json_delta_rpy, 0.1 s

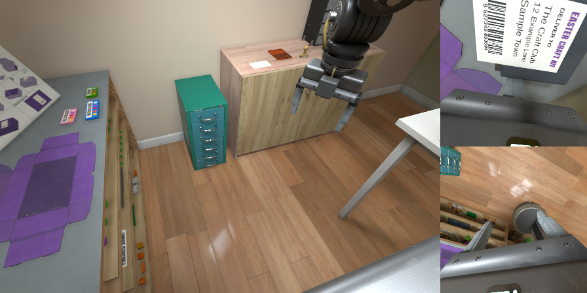R 436 -365 350, 0 1 -100, -80 -60 -1, 96. L 504 675 50, 0 1 -100, -59 81 0, 0. Base. Head -18 47. Camera 127 -25 672, 65 -21 -73, -31 -95 0

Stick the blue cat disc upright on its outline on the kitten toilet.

{"left": {"position": {"x": -3.3, "y": -2.1, "z": 0.3}, "rotation": {"roll": -0.2, "pitch": 0.5, "yaw": -1.7}}}
